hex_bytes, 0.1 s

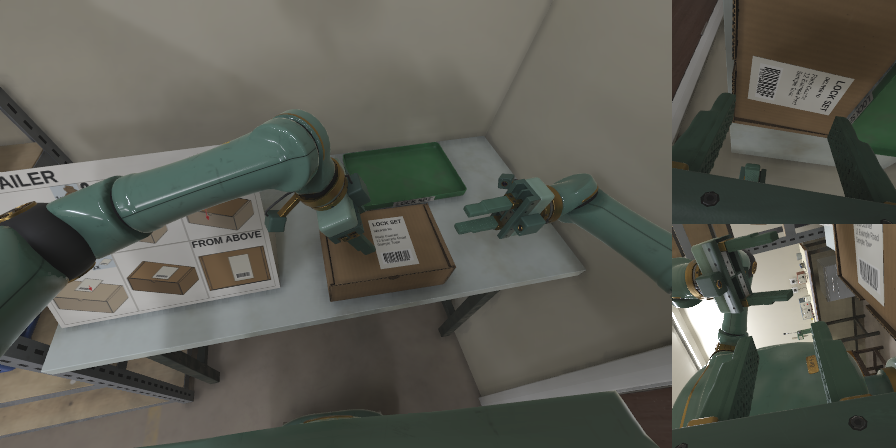R 228 407 305, -98 1 -22, 1 100 0, 40. L 44 403 285, 46 88 11, -16 -4 99, 69. Base. Camera 581, 0 81 59, 100 0 0

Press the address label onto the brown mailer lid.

800800800800800800A2E8457CA7558187FD7FC5F3800800800
